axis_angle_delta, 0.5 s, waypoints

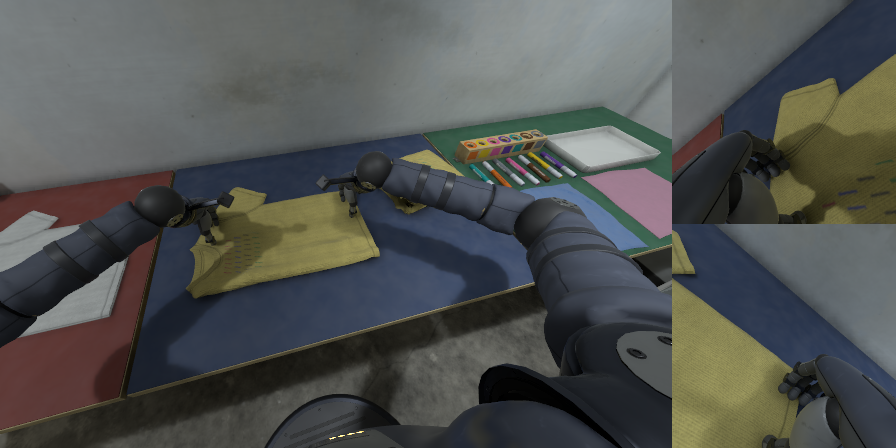R 607 -208 16, 0 0 -100, 100 -4 0, 49, tips 15 15 124, 21 79 125, 4 79 125, -13 80 121, -27 81 109. L 620 155 16, 0 0 -100, -100 4 0, 48, tips 15 -15 124, 21 -78 125, 4 -78 125, -13 -79 121, -28 -81 109. Base. Camera 124 -23 529, 63 -19 -75, -29 -96 0

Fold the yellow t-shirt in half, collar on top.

right position: 0.0 0.0 -0.5; rotation: -0.04 1.00 0.05 0.2; gripper: 4.9; thumb: 0.0 0.0 0.0; index: 0.0 -0.1 0.1; middle: -0.1 0.0 0.1; ring: 0.0 0.0 0.0; little: 0.0 0.0 0.0
left position: 0.0 0.0 -0.6; rotation: 0.13 0.99 0.07 0.3; gripper: 5.0; thumb: 0.0 0.0 0.1; index: 0.1 -0.2 0.0; middle: 0.0 -0.1 0.1; ring: 0.0 0.0 0.0; little: 0.0 0.0 0.0
base: 0.0 0.0 0.0
